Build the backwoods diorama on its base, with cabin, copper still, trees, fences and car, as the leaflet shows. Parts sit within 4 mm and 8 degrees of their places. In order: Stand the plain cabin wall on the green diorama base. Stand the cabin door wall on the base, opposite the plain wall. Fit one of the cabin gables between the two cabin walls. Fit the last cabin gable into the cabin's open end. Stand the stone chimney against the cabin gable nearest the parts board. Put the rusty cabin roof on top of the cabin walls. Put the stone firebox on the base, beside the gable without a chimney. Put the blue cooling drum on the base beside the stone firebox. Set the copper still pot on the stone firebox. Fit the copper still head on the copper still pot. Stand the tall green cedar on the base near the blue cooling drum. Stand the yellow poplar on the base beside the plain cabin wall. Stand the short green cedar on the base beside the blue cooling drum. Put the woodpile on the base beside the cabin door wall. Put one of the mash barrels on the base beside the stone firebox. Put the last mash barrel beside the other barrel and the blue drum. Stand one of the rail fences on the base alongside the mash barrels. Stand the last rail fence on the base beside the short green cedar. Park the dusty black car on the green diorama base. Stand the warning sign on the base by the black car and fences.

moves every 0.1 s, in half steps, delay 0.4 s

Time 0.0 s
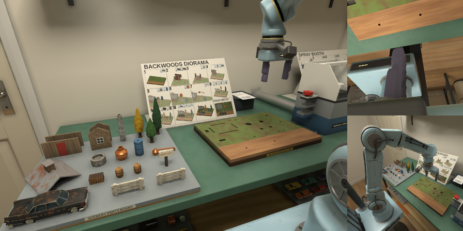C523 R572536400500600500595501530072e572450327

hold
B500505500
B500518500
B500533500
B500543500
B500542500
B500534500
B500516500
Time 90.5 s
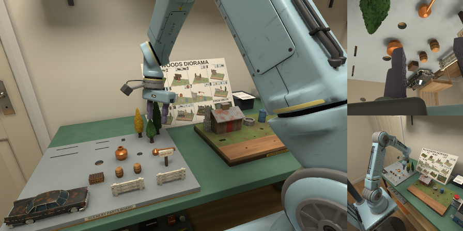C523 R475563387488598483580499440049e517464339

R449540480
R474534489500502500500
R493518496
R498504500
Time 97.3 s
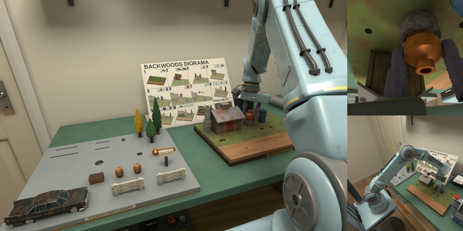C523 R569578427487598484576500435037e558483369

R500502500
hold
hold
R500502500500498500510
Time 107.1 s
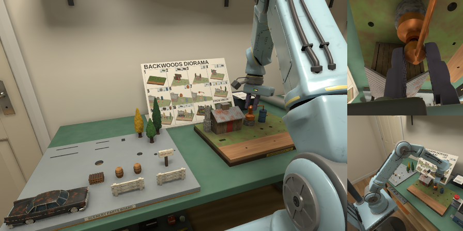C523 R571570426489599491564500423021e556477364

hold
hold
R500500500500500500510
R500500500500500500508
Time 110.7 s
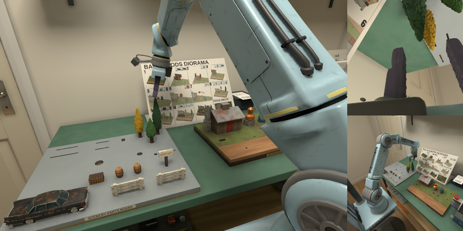C523 R479549417476597498504499400042e514469345

R498508500
R496516497
R496528497
R498536500
R500538502
R500538500
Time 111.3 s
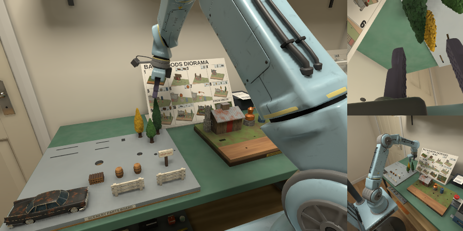C523 R479549417476597498504499400042e514470345

R501538496
R501536496
R501524496
R500512498
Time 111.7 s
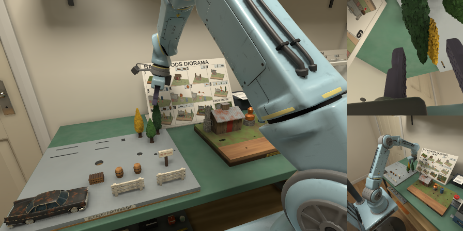C523 R479557417476597498504499400042e512472347

hold
hold
R500500500500500500485
hold
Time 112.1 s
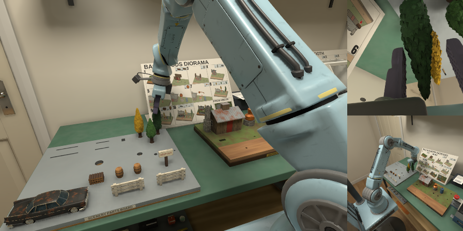C523 R479564416476597498504499400042e511474349

hold
hold
R500500500500500500496
hold
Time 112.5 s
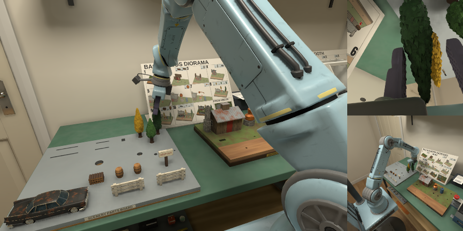C523 R479564416476597498504499400039e511474349

hold
R500484500
R504466501
R521450506
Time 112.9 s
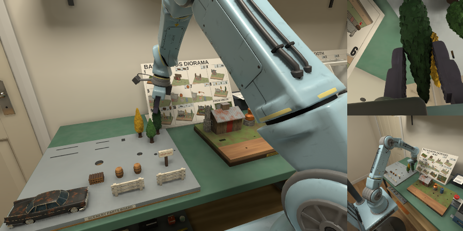C523 R479564416476597498504499400028e511474349

R540444512
R566442517
R586446521
R595454525
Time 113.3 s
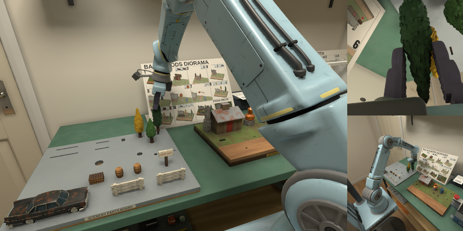C523 R480560416476597498504499400028e512473348

R593460525
R595462525500498500500
R595462525
R597462525
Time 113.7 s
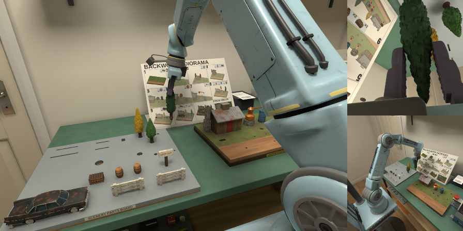C523 R495547421476597498504500400028e520468347

R597468525
R599478526
R599490526
R603494527
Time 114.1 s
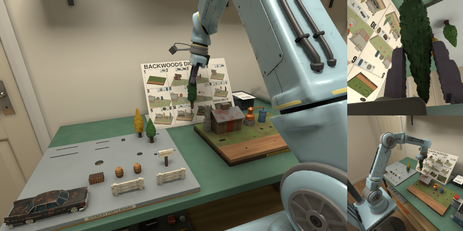C523 R516539426475597498506500400028e530466348

R603498527
R603504527
R603512527502498498500
R597524525
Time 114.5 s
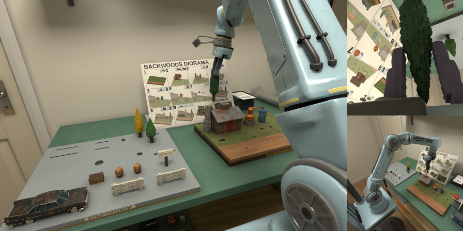C523 R538534432475597498506499400028e539467353

R597534525500500500500
R595538525
R595538525
R593540525
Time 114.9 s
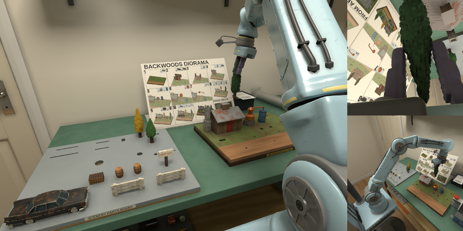C523 R561536438476597499507500400028e550472360

R593544525
R581548522
R566548517
R543542511
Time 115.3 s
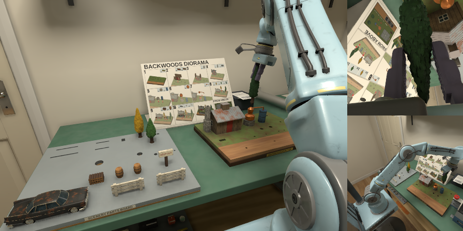C523 R582544443475597498506500400028e562482368

R524534505
R508516502502498498500
R502504500
R500498500500500500500
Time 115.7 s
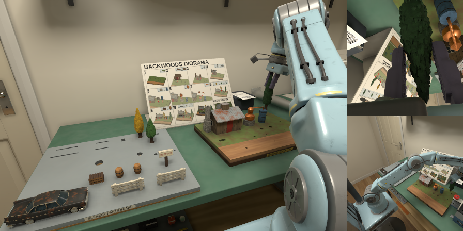C523 R598555448475597498506500400028e574495375

hold
hold
R498504502
R497510504
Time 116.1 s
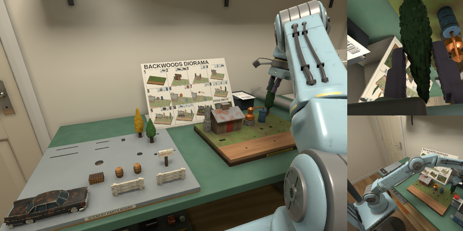C523 R600558448476597499507501400028e576498376

R498510502
R500506500
R500504500
R500506500
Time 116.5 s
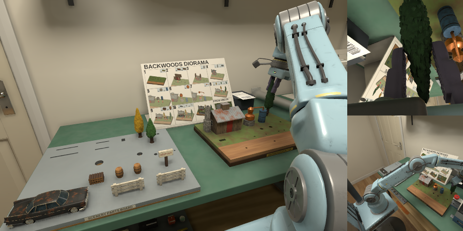C523 R600559449476597499507501400028e576498377

R500506500
R500504500
hold
hold
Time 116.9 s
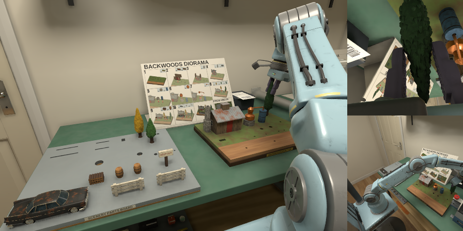C523 R600560449476597499507501400028e576499377

hold
R500506500
R500510500500500500510
R500508500500500502508
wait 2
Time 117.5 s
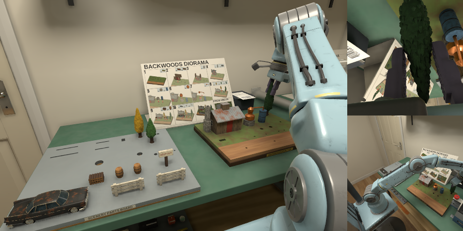C523 R600561449476597499507501400028e576499377

hold
R500498502
R501492504
R501478504
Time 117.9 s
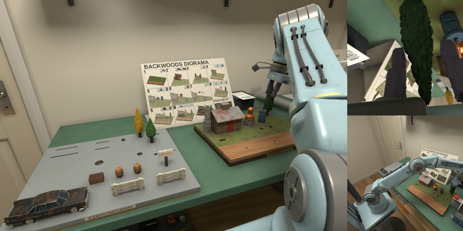C523 R600562449475597499507501400036e576499377

R500462502
R498440500
R496426497500500498513
R483432495
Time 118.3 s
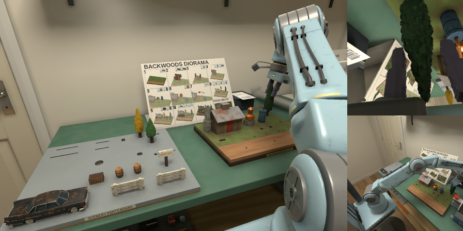C523 R600561449475597499507500400036e576500378

R461448490
R434468485498500500500
R414484479
R403498475
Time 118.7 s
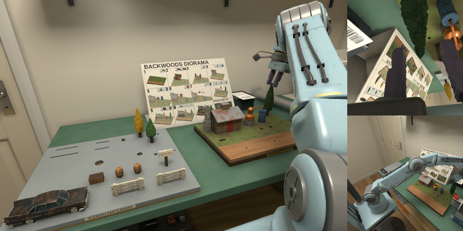C523 R600549449476597499507501400037e577497376

R400504472500500498500
R397506473
R399506474
R399508474498502498500
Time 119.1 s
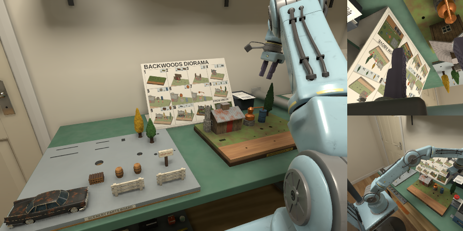C523 R586542446476597498507500400049e567487371

R399506474
R397506473
R399508474
R399508474500500498500
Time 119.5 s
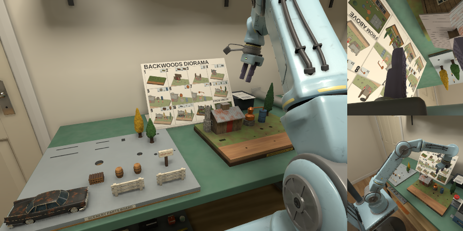C523 R564543440477597499507500400049e553476364

R399508474
R397506473
R397506473
R397506473500500498500
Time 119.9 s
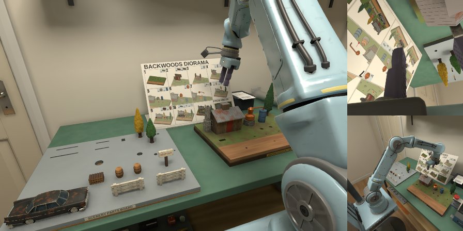C523 R542545434478598498506500400049e541471357

R401508474
R397508473
R399508474498502498500
R399508474
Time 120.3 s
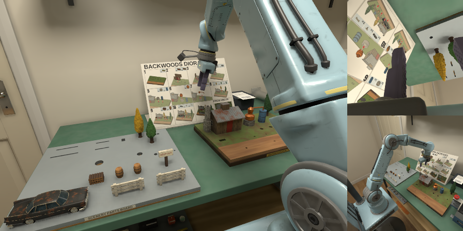C523 R519546428479598499506500400049e530468352

R399508474
R399508474
R399512474
R411518478500500498500
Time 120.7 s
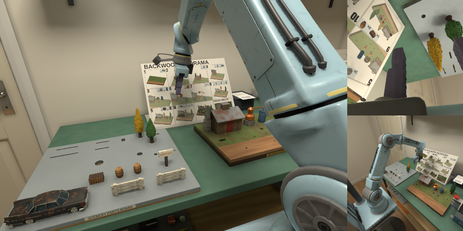C523 R497548422481598499505499400049e520469347

R423524478
R446528485
R475526493
R490516498
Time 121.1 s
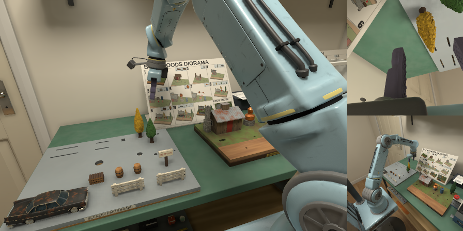C523 R475550416482598498505499400049e509471345

hold
R500500500
hold
hold
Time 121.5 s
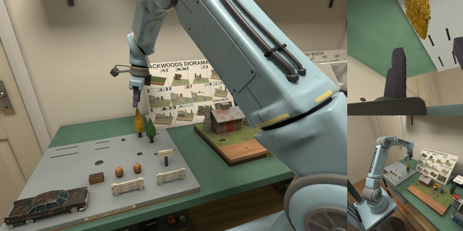C523 R463556413483598498505499400049e502475344

hold
R500508500
R500516498
R500528498
R502536500
R502540500
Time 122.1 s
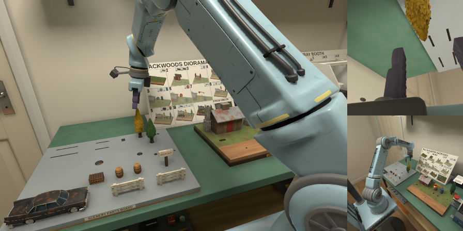C523 R462556413482598498505499400049e502476344

R500542500
R500540498
R500538498
R501524496
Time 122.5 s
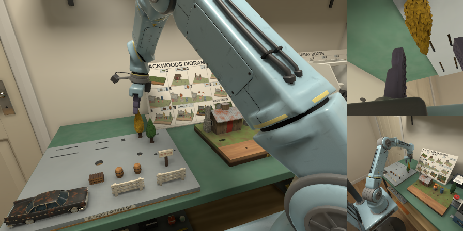C523 R462562412482598498505499400049e501477345

R501512496
hold
hold
R498500500500500500485
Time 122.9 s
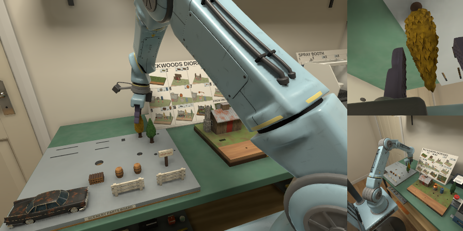C523 R462571412482598498505499400049e499480348

hold
R500500500
hold
R500500500500500500497
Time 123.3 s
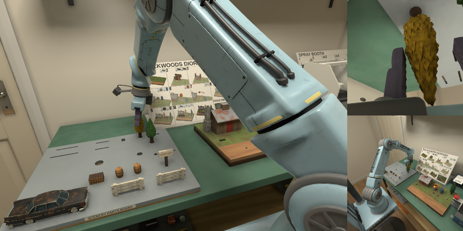C523 R462573412482598498505499400049e499481348

hold
hold
R502484500
R506466501
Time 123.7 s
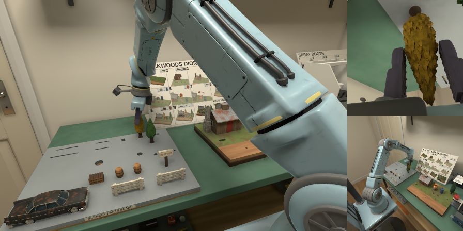C523 R462573412482598498505499400035e499481348

R523452507
R544446513
R569450520500500500496
R589454526500500500508
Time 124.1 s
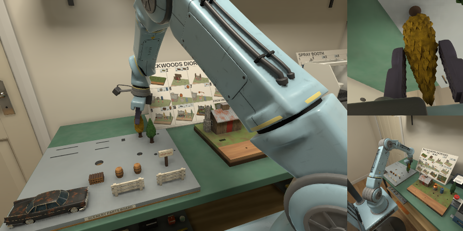C523 R462571412482598498505499400034e499480347

R598462528
R599468526500498500500
R597470527
R598470528
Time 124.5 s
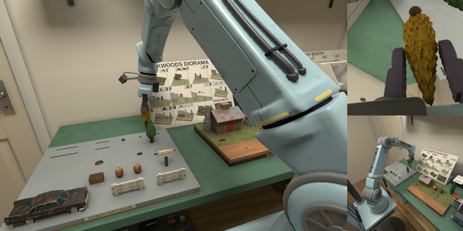C523 R472560414482598499505499400034e506474346

R600470528
R602470529
R602470529
R598472528
